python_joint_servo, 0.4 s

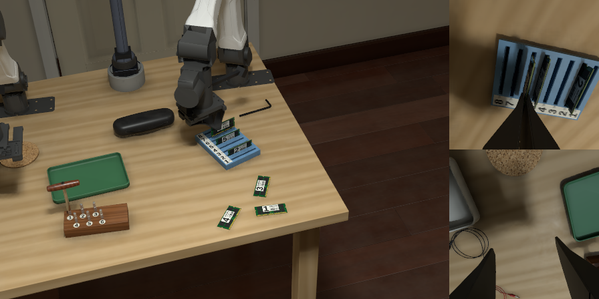R joints 1 29 68 86 90 0, 399 -295 121, -7 0 -100, -1 100 1, 75. L joints 25 10 110 61 90 -40, 318 209 54, -1 0 -100, 91 42 -1, 3. Camera 1752 36 1183, -76 10 -64, 16 99 -4
right.servo_j([0.013, 0.514, 1.192, 1.508, 1.565, 0.001])
right.gripper.move(0.075)
left.servo_j([0.440, 0.166, 1.912, 1.068, 1.566, -0.695])
left.gripper.move(0.003)

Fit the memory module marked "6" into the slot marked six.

left.servo_j([0.435, 0.174, 1.918, 1.051, 1.566, -0.705])
left.gripper.move(0.000)
